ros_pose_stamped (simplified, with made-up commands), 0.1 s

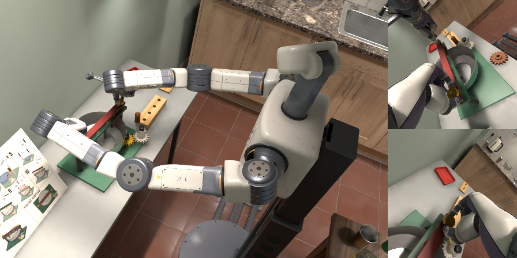R 669 -87 190, 0 -1 -100, 13 -99 1, 12, tips 18 28 124, 16 66 125, 7 45 62, -10 43 56, -22 42 51. L 684 182 190, -1 -1 -100, 6 100 -1, 10, tips 16 -29 124, 17 -63 125, 7 -45 63, -10 -43 56, -22 -42 51. Base. Camera 154 828 1227, 14 -66 -74, -91 -38 17
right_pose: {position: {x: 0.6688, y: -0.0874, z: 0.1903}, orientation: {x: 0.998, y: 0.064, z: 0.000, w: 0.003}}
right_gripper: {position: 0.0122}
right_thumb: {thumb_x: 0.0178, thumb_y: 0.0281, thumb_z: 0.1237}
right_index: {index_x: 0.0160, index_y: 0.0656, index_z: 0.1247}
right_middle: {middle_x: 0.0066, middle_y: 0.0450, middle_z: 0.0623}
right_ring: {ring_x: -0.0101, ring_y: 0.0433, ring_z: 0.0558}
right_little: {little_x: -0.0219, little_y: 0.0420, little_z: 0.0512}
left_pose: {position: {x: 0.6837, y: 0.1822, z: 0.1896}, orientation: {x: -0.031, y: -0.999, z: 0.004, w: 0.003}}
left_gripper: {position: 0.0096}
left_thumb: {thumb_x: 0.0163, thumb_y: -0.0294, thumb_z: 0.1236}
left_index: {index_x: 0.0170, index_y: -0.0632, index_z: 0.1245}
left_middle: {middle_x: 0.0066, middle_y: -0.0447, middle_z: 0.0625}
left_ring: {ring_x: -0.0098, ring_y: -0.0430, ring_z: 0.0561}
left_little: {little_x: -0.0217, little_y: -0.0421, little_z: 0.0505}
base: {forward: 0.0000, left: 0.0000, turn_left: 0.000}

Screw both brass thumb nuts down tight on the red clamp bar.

right_pose: {position: {x: 0.6703, y: -0.0876, z: 0.1894}, orientation: {x: 0.998, y: 0.058, z: -0.001, w: 0.002}}
right_gripper: {position: 0.0000}
right_thumb: {thumb_x: 0.0275, thumb_y: 0.0542, thumb_z: 0.1137}
right_index: {index_x: 0.0187, index_y: 0.0417, index_z: 0.1157}
right_middle: {middle_x: 0.0066, middle_y: 0.0442, middle_z: 0.0628}
right_ring: {ring_x: -0.0103, ring_y: 0.0436, ring_z: 0.0555}
right_little: {little_x: -0.0212, little_y: 0.0411, little_z: 0.0520}
left_pose: {position: {x: 0.6851, y: 0.1823, z: 0.1886}, orientation: {x: -0.032, y: -0.999, z: 0.005, w: 0.003}}
left_gripper: {position: 0.0000}
left_thumb: {thumb_x: 0.0173, thumb_y: -0.0542, thumb_z: 0.1146}
left_index: {index_x: 0.0199, index_y: -0.0399, index_z: 0.1154}
left_middle: {middle_x: 0.0066, middle_y: -0.0448, middle_z: 0.0625}
left_ring: {ring_x: -0.0100, ring_y: -0.0432, ring_z: 0.0560}
left_little: {little_x: -0.0213, little_y: -0.0421, little_z: 0.0504}
base: {forward: 0.0000, left: 0.0001, turn_left: 0.000}
